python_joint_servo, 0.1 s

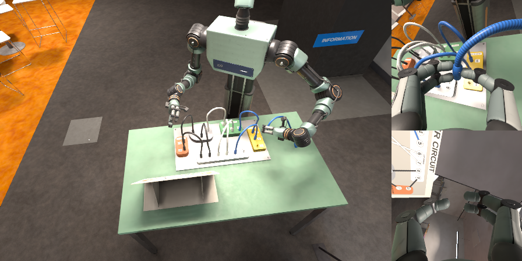R joints -14 11 128 51 -31 -59, 533 -161 375, 90 44 -1, -17 36 92, 23, tips 0 -20 129, 12 19 131, -12 20 131. L joints -17 56 111 107 -100 -40, 247 271 235, -45 -69 -56, -60 70 -38, 11, tips 0 15 130, 12 -13 130, -12 -12 131. Torso joints 841. Base. Camera 1088 278 1188, -54 -30 -78, -44 90 -4
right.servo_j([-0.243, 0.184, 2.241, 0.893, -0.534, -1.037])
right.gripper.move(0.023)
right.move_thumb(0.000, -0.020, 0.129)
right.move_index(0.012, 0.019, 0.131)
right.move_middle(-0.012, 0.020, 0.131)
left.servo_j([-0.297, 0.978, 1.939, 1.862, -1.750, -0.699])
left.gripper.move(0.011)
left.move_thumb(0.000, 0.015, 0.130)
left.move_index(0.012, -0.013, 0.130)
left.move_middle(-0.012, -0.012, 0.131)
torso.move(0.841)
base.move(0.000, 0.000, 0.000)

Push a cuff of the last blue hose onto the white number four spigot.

left.servo_j([-0.326, 0.947, 1.905, 1.916, -1.716, -0.601])
left.gripper.move(0.000)
left.move_thumb(0.000, 0.004, 0.123)
left.move_index(0.012, -0.006, 0.127)
left.move_middle(-0.012, -0.002, 0.126)
